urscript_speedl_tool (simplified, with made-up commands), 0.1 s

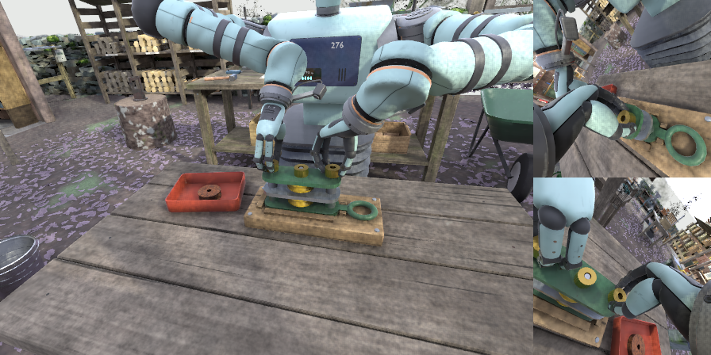R -5 252 486, -1 100 -1, -45 -1 -89, 20, tips 13 23 104, 18 55 105, 3 56 105. L 111 253 452, -2 100 -1, 66 0 -75, 20, tips 14 -23 104, 18 -56 105, 4 -57 105. Base. Camera 377, -3 50 86, 100 7 0

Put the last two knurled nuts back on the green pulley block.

right: speedl(in_tool([0.000, 0.000, 0.000, -0.01, 0.04, -0.93]), a=5)
right: rq_move(234)
right: set_thumb([-0.002, -0.080, 0.020])
right: set_index([0.010, 0.060, 0.020])
right: set_middle([0.000, 0.040, 0.010])
left: speedl(in_tool([0.000, 0.004, -0.001, 0.00, -0.02, -0.91]), a=5)
left: rq_move(234)
left: set_thumb([0.000, 0.079, 0.020])
left: set_index([0.000, -0.071, 0.010])
left: set_middle([0.009, -0.031, 0.011])
set_base([0.000, 0.000, 0.00])
